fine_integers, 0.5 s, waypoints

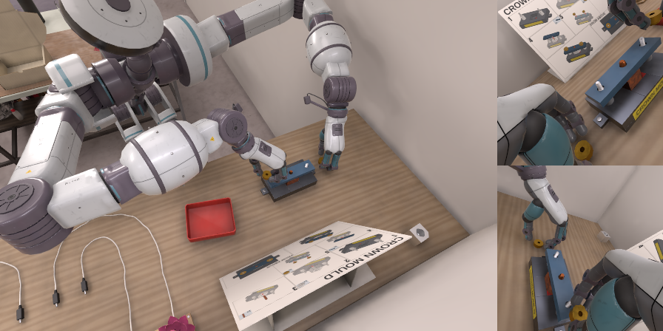R 634 147 111, 0 0 -100, 78 62 0, 20, tips 22 36 153, 34 76 154, 9 76 155. L 675 389 29, -1 -2 -100, -84 54 0, 39, tips 21 -28 153, 33 -87 155, 8 -87 154. Base. Camera 945 -183 854, -42 34 -84, 61 79 2
63422,14656,11051,13660,28283,14,1980,2189,3577,15312,3374,7571,15415,885,7624,15472,67540,38890,2920,15053,-27416,170,3895,2109,-2784,15288,3325,-8704,15454,840,-8733,15423,0,0,0

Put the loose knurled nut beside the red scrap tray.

60699,8871,6681,20524,23740,0,424,2389,6077,14512,3174,6471,15015,785,6224,14872,67238,34704,10706,16399,-26672,91,6265,2138,-1595,15287,3318,-9942,15425,892,-9965,15394,0,-15,-6
